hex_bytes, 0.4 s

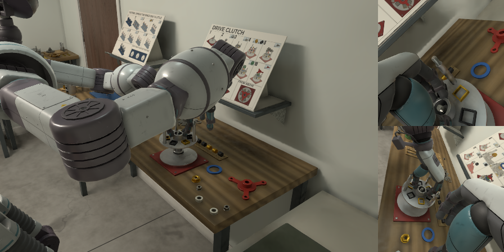R 61 426 960, 0 100 0, -13 0 99, 54, tips 22 21 153, 34 95 155, 9 95 154. L -42 572 1163, -1 100 2, -96 0 -29, 32, tips 21 -30 153, 34 -82 154, 8 -83 154. Base. Camera 702, 0 42 91, 100 0 0

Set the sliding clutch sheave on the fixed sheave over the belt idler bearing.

8008008008008008008AB80080080080080080080080080080A807858800800800DB1800800800800800800800800800800800800
